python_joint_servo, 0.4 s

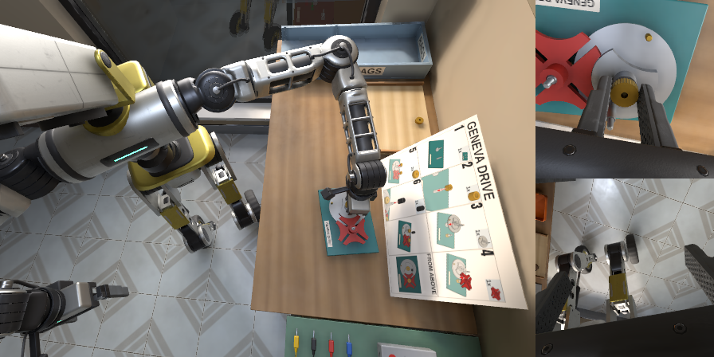R joints 104 59 -89 126 -77 96 -113, 344 -211 235, 0 0 -100, 0 -100 0, 110. L joints 49 85 -63 103 -96 76 -100, 361 445 69, 0 -2 -100, -88 48 -1, 26. Torso joints 413. Base. Camera 497 197 824, -39 8 -92, 42 90 -10
right.servo_j([1.810, 1.031, -1.552, 2.190, -1.340, 1.680, -1.967])
right.gripper.move(0.110)
left.servo_j([0.847, 1.487, -1.097, 1.806, -1.670, 1.334, -1.753])
left.gripper.move(0.026)
torso.move(0.413)
base.move(0.000, 0.000, 0.000)

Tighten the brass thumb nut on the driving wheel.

left.servo_j([0.845, 1.491, -1.097, 1.804, -1.668, 1.332, -1.750])
left.gripper.move(0.080)
